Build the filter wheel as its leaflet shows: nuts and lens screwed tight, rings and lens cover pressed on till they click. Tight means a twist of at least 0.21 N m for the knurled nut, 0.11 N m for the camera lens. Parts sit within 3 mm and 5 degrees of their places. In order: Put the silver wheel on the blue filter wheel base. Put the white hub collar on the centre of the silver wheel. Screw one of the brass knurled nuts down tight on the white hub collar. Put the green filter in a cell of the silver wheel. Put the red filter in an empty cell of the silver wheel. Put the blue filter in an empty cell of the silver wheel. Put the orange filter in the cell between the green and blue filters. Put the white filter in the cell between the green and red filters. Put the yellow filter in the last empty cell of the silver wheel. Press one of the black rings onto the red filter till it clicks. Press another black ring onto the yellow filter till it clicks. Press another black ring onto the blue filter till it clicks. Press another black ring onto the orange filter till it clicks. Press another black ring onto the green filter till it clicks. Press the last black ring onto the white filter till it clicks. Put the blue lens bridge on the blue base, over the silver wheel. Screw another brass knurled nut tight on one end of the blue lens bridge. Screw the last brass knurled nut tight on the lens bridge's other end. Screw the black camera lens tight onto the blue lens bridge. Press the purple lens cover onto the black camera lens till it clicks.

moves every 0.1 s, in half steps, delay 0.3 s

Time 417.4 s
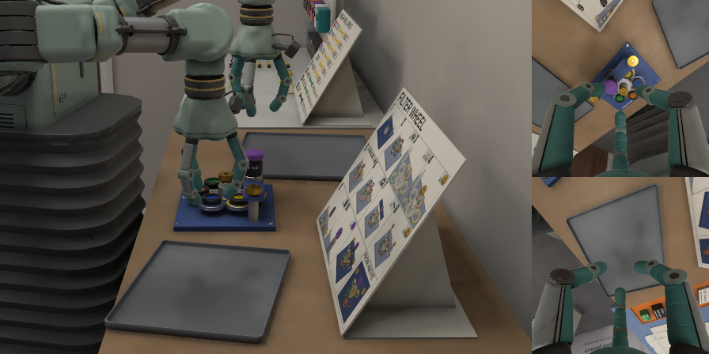C519 R478603530500600500554500416046t500469646i527516647m473515646e419537492 L496585596500600501475501403050t500532646i529484647m471483647e482525665

hold
hold
hold
hold
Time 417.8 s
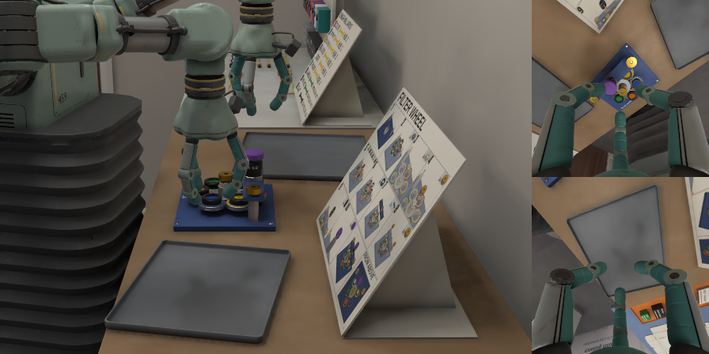C519 R478602530500600500554500416046t500469646i527516647m473515646e419537492 L497585596500600501475501403050t500532646i529484647m471483647e482525665

hold
hold
hold
hold
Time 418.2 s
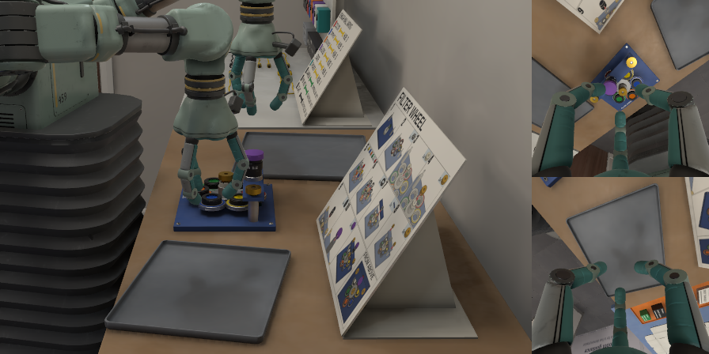C519 R478602530500600500554500416046t500469646i527516647m473515646e419537492 L497585595500600501475501403050t500532646i529484647m471483647e482525665

done
